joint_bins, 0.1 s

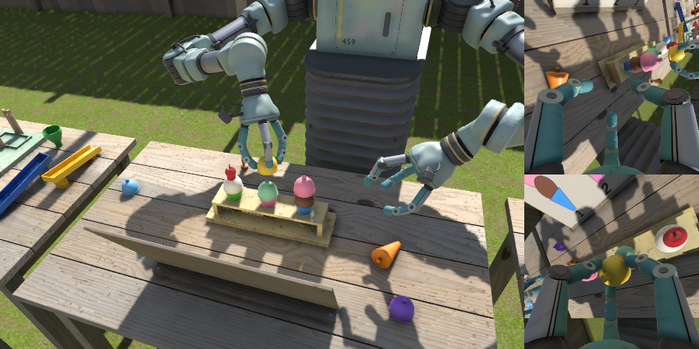R joints 68 43 -60 122 95 -102 -111, 518 -130 180, 44 30 -85, -70 -48 -53, 41, tips 0 -24 146, 28 14 147, -27 13 147. L joints 65 51 -65 105 -101 69 -50, 520 128 160, 17 -69 -70, 17 -68 71, 63, tips 0 39 146, 34 -20 147, -34 -20 147. Torso joints 320. Base. Camera 1128 149 732, -68 -33 -66, -37 93 -8

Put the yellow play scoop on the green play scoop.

126 127 130 128 127 127 127 47 128 128 128 128 128 128 128 128 128 128 128 128 128 128 128 128 112 128 128 128 128 128 128 128 128 128 128 128 128 128
